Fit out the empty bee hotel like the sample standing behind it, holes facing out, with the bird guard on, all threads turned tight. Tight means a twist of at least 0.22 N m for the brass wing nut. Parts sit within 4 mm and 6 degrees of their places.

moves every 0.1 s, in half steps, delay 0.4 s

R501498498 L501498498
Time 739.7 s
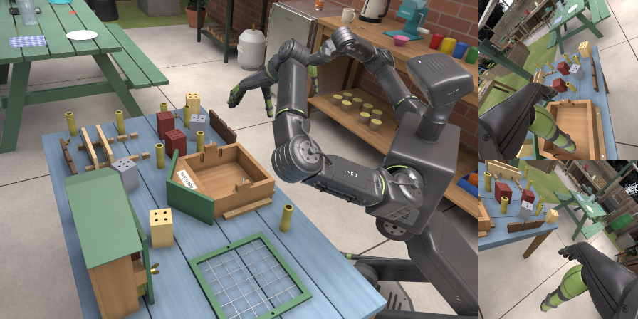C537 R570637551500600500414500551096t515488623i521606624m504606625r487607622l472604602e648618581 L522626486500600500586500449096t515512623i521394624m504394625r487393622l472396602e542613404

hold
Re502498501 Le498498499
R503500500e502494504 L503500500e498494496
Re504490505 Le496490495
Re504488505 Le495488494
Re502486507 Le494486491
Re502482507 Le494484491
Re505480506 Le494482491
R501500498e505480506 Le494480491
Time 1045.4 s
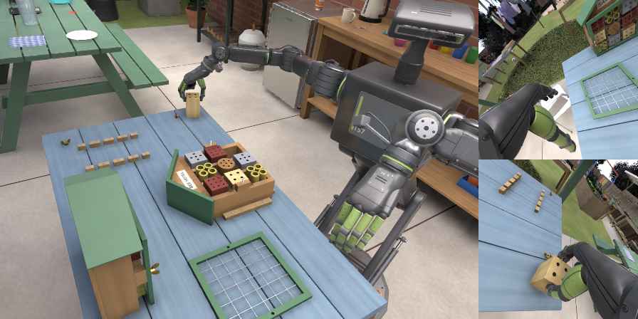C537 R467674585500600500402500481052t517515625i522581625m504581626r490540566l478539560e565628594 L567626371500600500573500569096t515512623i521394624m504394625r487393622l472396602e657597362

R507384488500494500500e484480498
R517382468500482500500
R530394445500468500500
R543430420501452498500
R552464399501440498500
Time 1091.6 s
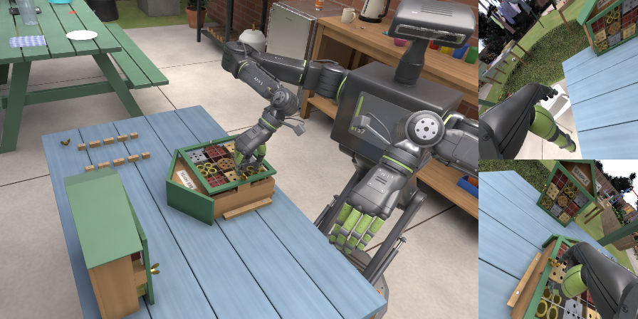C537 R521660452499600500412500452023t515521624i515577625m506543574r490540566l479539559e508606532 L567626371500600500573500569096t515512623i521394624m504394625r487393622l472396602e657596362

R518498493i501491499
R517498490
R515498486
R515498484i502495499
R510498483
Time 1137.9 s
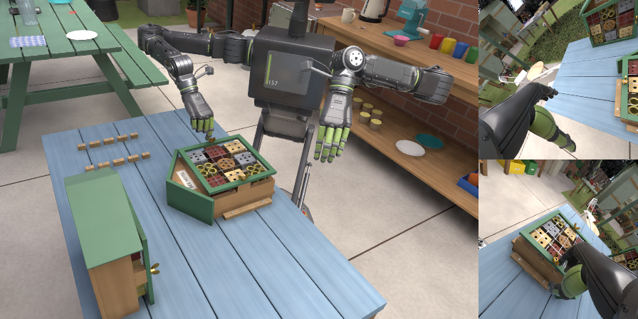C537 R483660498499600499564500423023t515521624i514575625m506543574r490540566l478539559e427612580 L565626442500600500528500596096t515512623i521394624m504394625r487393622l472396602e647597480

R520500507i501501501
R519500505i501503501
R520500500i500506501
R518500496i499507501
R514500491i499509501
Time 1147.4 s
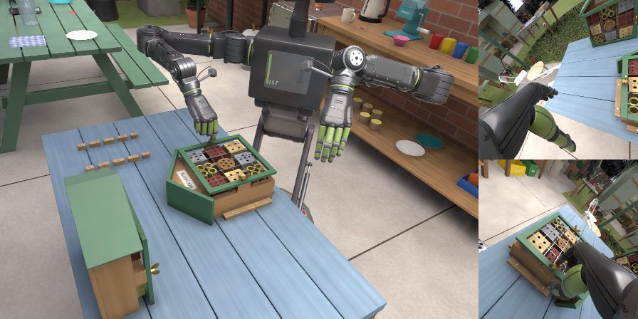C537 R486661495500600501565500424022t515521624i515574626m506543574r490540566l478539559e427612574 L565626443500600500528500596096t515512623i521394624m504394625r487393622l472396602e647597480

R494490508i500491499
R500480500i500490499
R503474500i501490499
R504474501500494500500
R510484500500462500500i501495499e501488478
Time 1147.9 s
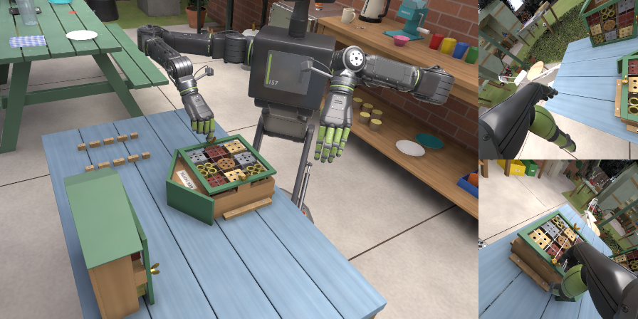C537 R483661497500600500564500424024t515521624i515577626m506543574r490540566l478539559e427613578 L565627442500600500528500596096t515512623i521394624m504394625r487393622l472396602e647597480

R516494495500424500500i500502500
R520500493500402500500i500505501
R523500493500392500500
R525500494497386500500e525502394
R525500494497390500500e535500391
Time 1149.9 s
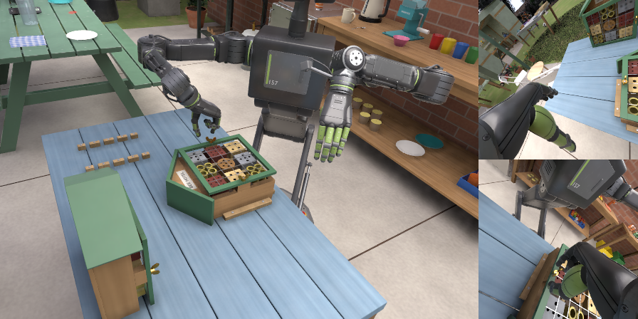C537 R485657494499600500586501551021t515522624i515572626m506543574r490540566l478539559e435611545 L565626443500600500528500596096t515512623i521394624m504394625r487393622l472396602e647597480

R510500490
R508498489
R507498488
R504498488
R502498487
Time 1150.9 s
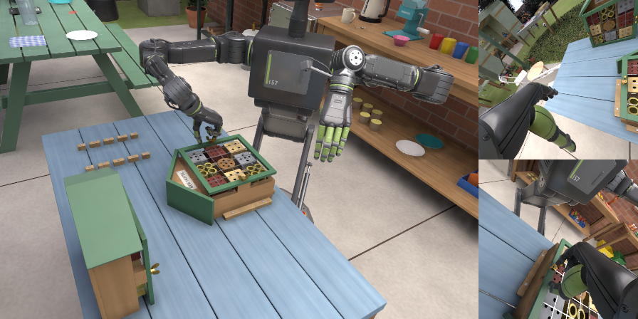C537 R487661490499600500586501551022t515522624i516574626m506543574r490540566l478539559e437613541 L565626443500600500528500596096t515512623i521394624m504394625r487393622l472396602e647597480

R485498496i500493499
R484498501i500492500
R483498502
R484498505i501491499
R483498510i502491499
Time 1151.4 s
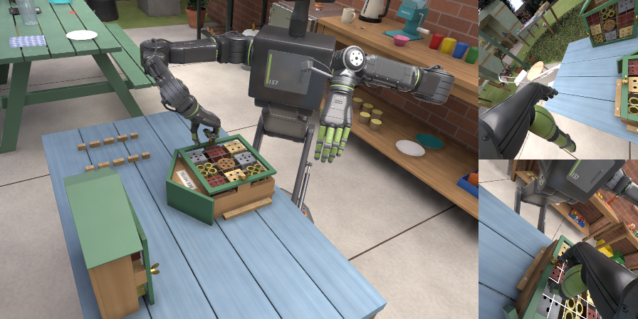C537 R485661487499600500586501551023t515521624i514576625m506543574r490540566l478539559e439612539 L565626442500600500528500596096t515512623i521394624m504394625r487393622l472396602e647597480

R485498514i502491499
R487498518
R490496517500500500500
R496488509i501499500
R500480503i501502500
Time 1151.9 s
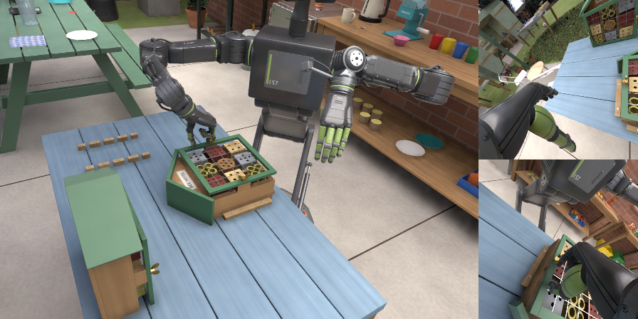C537 R482661487499600500586501550021t515521624i514571625m506543574r490540566l478539559e438612540 L566627442500600500528500596096t515512623i521394624m504394625r487393622l472396602e647597480

R501476498i500504500
R504476501500496500500i499505500
R523486513500476500500
R540496523500456500500e517494470
R543502525500454500500e519496469
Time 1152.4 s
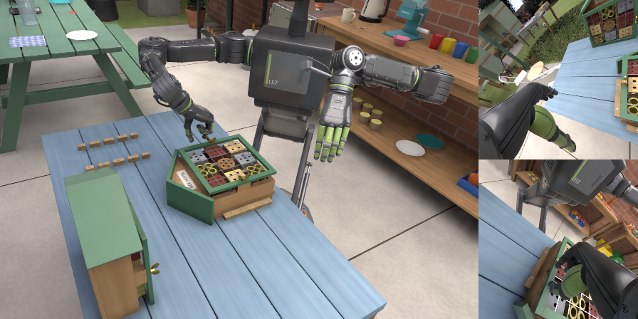C537 R480658489499600500587501550019t515522624i516567625m506543574r490540566l478539559e436612542 L565626443500600500528500596096t515512623i521394624m504394625r487393622l472396602e647597480

R534500521500462500500e517494475
R519500515502478501500e512500481
R508498506
hold
R499500502500500500500
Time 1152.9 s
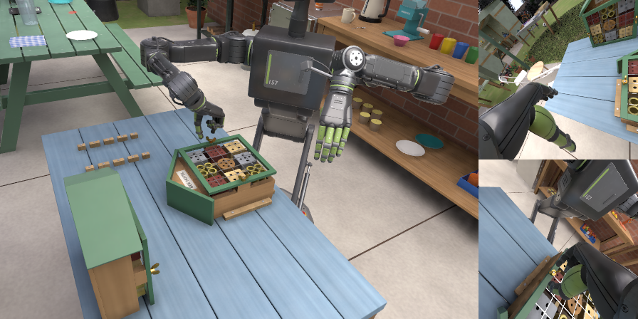C537 R488657493500600499569501572021t515522624i515571625m506543574r490540566l478539559e439610538 L565626442500600500528500596096t515512623i521394624m504394625r487393622l472396602e647597480

hold
hold
R500498500498510499500t500506500i500496501
R500498500498518499500i500490501
R499498502500518500500
R499498502500514500500t500505500
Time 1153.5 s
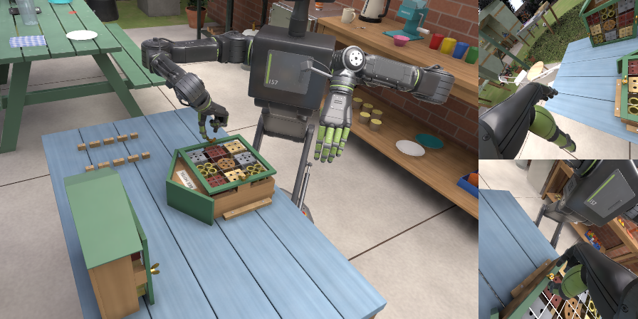C537 R489657494499600500564500577021t515522624i515571625m506543574r490540566l478539559e441610535 L565627442500600500528500596096t515512623i521394624m504394625r487393622l472396602e647597480

Rt500504500
R502498501498504499500t500502500i500499499
Rt500503500
R500498503500502500500
Ri500501500
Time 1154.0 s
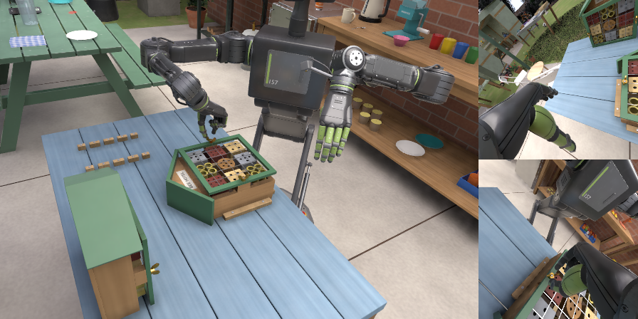C537 R489657493500600500573501569010t515528624i515562626m506543574r490540566l478539559e439611538 L565626443500600500528500596096t515512623i521394624m504394625r487393622l472396602e647597480

hold
hold
R503502502
R503506502
R503512502
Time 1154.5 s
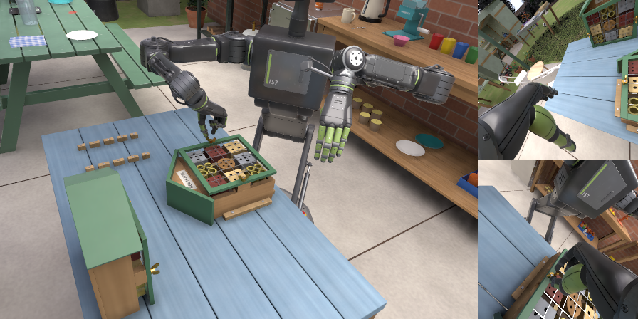C537 R489657493500600499574500567005t516532625i516561625m506543574r490540566l478539559e439611539 L565626442500600500528500596096t515512623i521394624m504394625r487393622l472396602e647597480

R500516503500502500500
R500516503500512500500
R500510503500524500500
R500504503500540500500e485500526
R499500502500554500500
R499498502500560500500
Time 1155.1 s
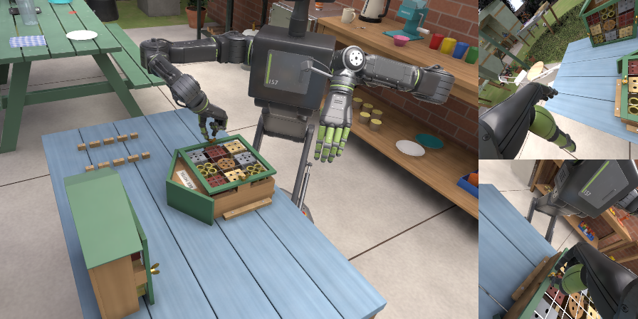C537 R489659494500600500574500567005t516532625i516561625m506543574r490540566l478539559e439612539 L565626442500600500528500596096t515512623i521394624m504394625r487393622l472396602e647597480

R500498503501562498500
R500498503501562498500e481494551
R500498503498560499500
R500498503498558499500
R500496503500554500500t503501500
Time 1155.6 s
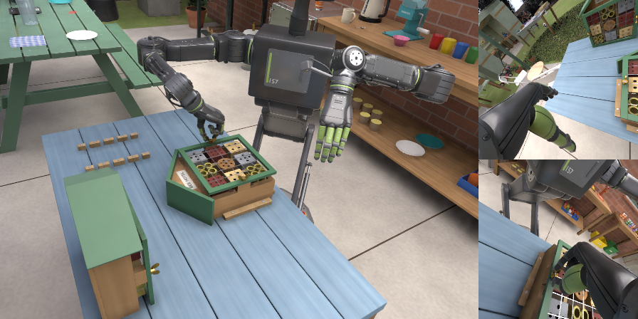C537 R489661493499600500594501533005t514532625i516561625m506543574r490540566l478539559e434613547 L565626442500600500528500596096t515512623i521394624m504394625r487393622l472396602e647596480

R500498503500546500500
R502498501500540500500t504501499i499499500
R500498500500538500500t505501499
R500498500498538499500
R499496502498538499500t505502500
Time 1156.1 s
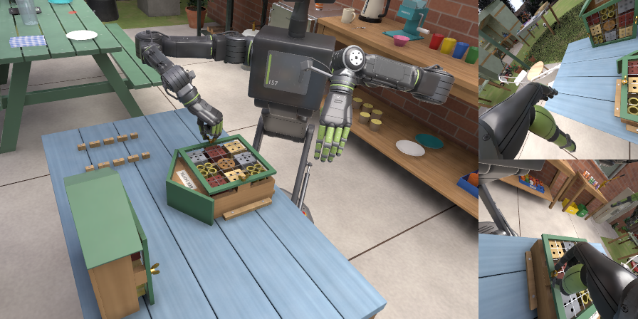C537 R489661494500600500598500479006t513532625i516562625m506543574r490540566l478539559e430612560 L565626443500600500528500596096t515512623i521394624m504394625r487393622l472396602e647597480

R499496502500538500500t504501500i500498500
R500498500499538502500t503506499i501493498m500500499r500500499l501500499e499492514
R498498499499540502500t503511497i501489496m500500497r500500497l501500497
R497498500500538500500i501489496
R497498500500538500500t504510498m500500497r500500497
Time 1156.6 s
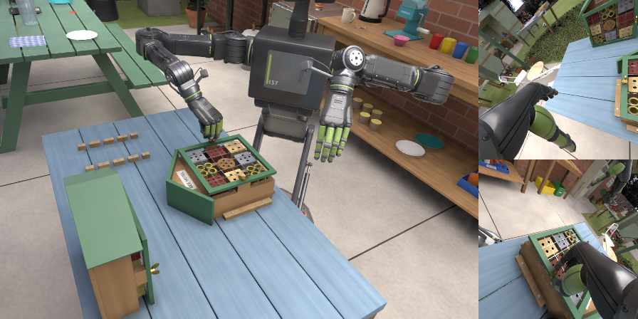C537 R489661494501600500584500447008t513530624i516563626m506543574r490540566l478539559e428612568 L565626443500600500528500596096t515512623i521394624m504394625r487393622l472396602e647597480

R496498499500540500500t505512497i501488496m500500497r500500497l501501497
R494498501502540501500t506514497i501486496m500500497
R494498501500540503500t506513497i501487496m500500497r500500497
R494498501500540503500t506511497m500500497r500500497l500500498
R492500501500540503500t507508498i500491497m500500497l500500498e503492490
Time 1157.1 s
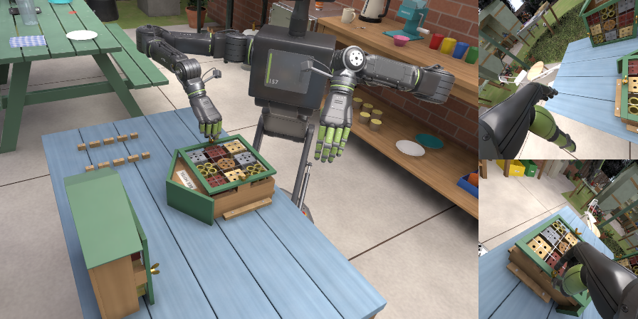C537 R490661494501600500562500421006t510531624i517561625m506543571r490540563l479539557e428611571 L566627442500600500528500596096t515512623i521394624m504394625r487393622l472396602e647596480

R492500501500540503500t508505499i499493498m500500497r500501498
R492500501500540503500t508503500i498496498m500501498l500501499
R492500501502538501500t508502501i498497499m500501500r499502500l500501500
R489500502502526501500t508501501i498498499m500500502r499501502l500501502
Rt509500501i498499500m500500504r500500503l500500503
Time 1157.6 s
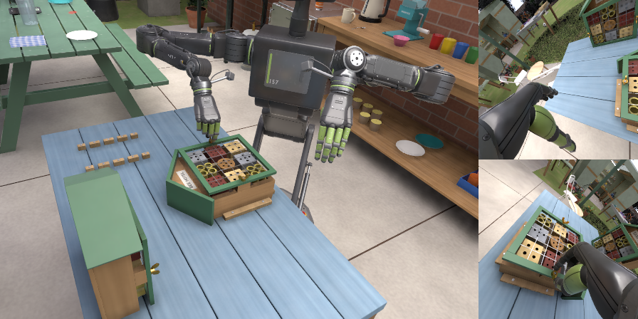C537 R490661494501600500531500405002t507534623i518560625m506544566r490540559l479540553e428610571 L566627442500600500528500596096t515512623i521394624m504394625r487393622l472396602e647597480

Rm500499504r500499503l500499503
Rm500500504r500499503l501499503
Ri498500500
Rt510499501m500500502r500500502
R493500502500504503500m500500502r500500502l500500501
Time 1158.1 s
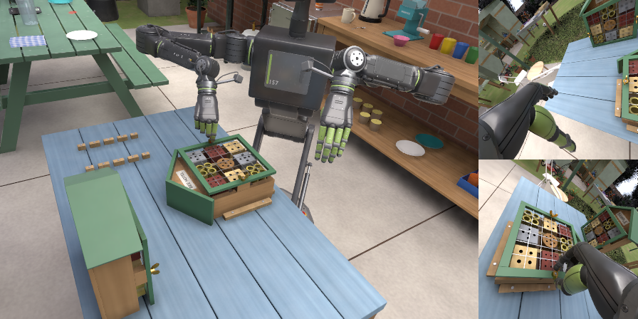C537 R490661493501600500508500400003t505534623i518560625m506544567r490542560l478541554e428609567 L566627442500600500528500596096t515512623i521394624m504394625r487393622l472396602e647597480

hold
Rl500500501
R500498503500500500500m500500501
hold
hold
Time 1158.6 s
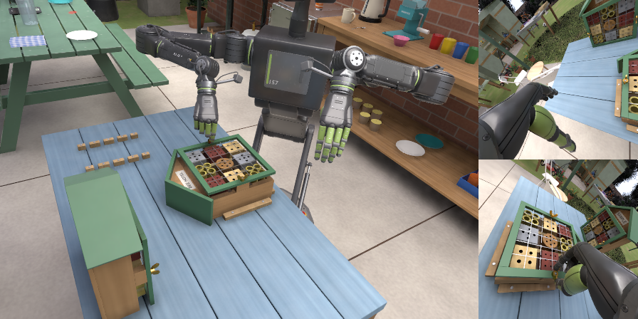C537 R490661493501600500508500400003t504533623i518560626m506544572r490541564l479540557e428609567 L565626442500600500528500596096t515512623i521394624m504394625r487393622l472396602e647597480

hold
R502498501500500500500
hold
hold
hold
hold
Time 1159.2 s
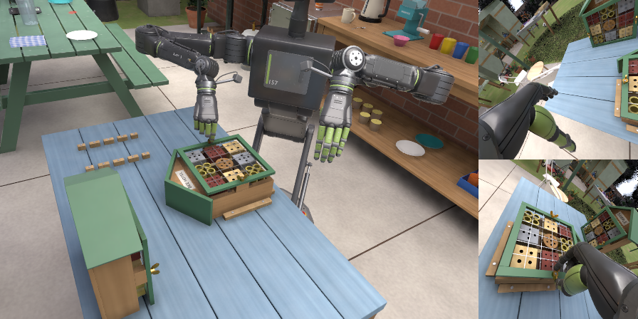C537 R490661493502600500509499400004t504533623i517560626m506544573r490541564l479540558e428609567 L565626442500600500528500596096t515512623i521394624m504394625r487393622l472396602e647597480

R498498503499490504500i499502500r500500501l500500501
R494498505501476506500t511498501i499504500m500500501
R494498505500468503500t510495501i498506500r500500502
R496496502500466500500m500500501l500500501
R497488500498470499500t507494501i498505500m500500501
R498482499497476500500t506497501i498504500l501499501
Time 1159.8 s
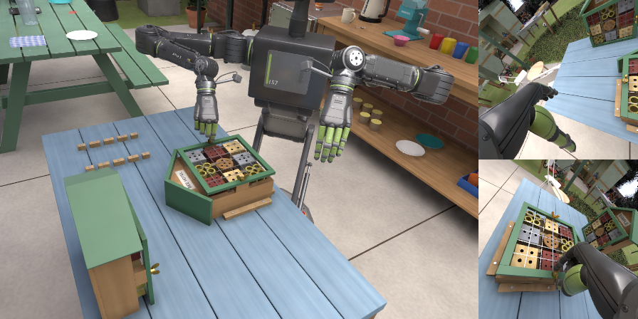C537 R490661493501600500513500401004t505533623i517560625m506544573r490541564l479540558e428610568 L565626442500600500528500596096t515512623i521394624m504394625r487393622l472396602e647597480

R500478500499482502500
R502472501500488500500t500501500
R500454503500494500500t498501500
R497434510i500499500
R481420535t499501500
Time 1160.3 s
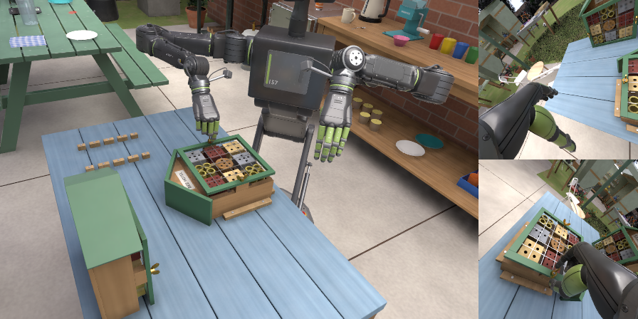C537 R489659494500600500540500408014t516526624i515567625m506544574r490541566l478539560e428610571 L565626443500600500528500596096t515512623i521394624m504394625r487393622l472396602e647597480

R463418565
R447444590
R439476604
R444494593
R457500570
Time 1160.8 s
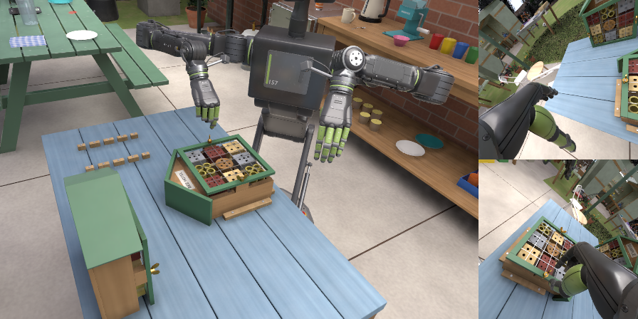C537 R487646496499600500545500411013t515527625i515567625m506544574r490541566l479539560e428607575 L565627442500600500528500596096t515512623i521394624m504394625r487393622l472396602e647597480

R477500540
R492500517
R499498504
hold
hold
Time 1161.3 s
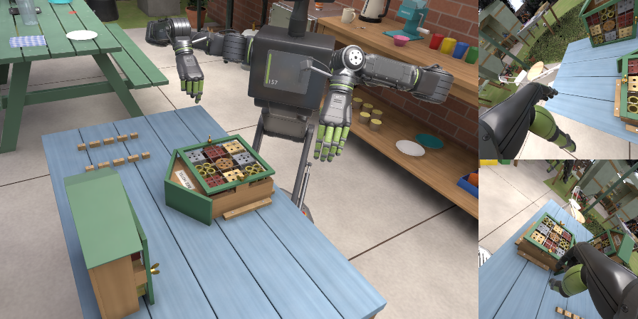C537 R473638519500600499545499411013t515527625i515567625m506544574r490541566l479539560e431615603 L565626443500600500528500596096t515512623i521394624m504394625r487393622l472396602e647597480

hold
hold
hold
hold
hold
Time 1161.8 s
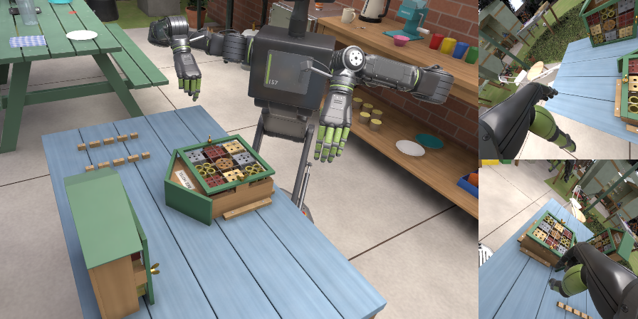C537 R472638521500600500545500411013t515527625i515567625m506544574r490541566l479539560e432616606 L565626443500600500528500596096t515512623i521394624m504394625r487393622l472396602e647597480

hold
hold
hold
hold
hold
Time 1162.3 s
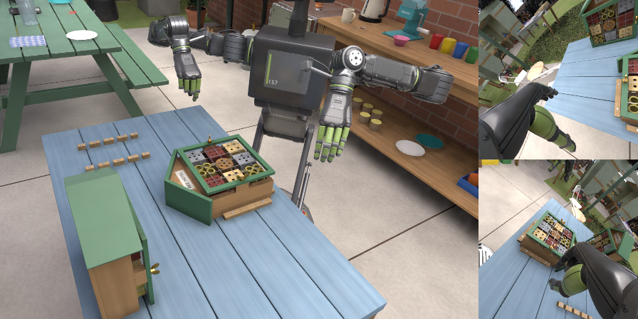C537 R472638521500600500545500411013t515527625i515567625m506544574r490541566l479539560e432616606 L565626443500600500528500596096t515512623i521394624m504394625r487393622l472396602e647597480

done
